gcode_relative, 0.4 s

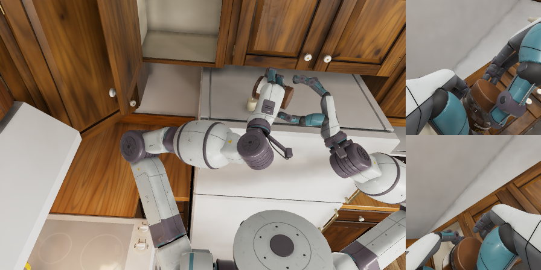R 464 -71 865, 49 87 -7, 68 -33 66, 100, tips 22 -2 153, 30 119 154, 6 118 154. L 502 -4 857, 92 -9 -39, -37 16 -91, 67, tips 22 -15 153, 30 -101 155, 6 -104 154. Camera -206 219 1387, 68 -3 -73, 3 -100 7

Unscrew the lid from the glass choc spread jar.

T1 G91 G1 X0.1 Y0.7 Z0.2 A-0.1 B-0.3 C0.1 S100.7
T2 G91 G1 X0.0 Y0.1 Z0.0 A0.0 B0.0 C0.0 S52.2
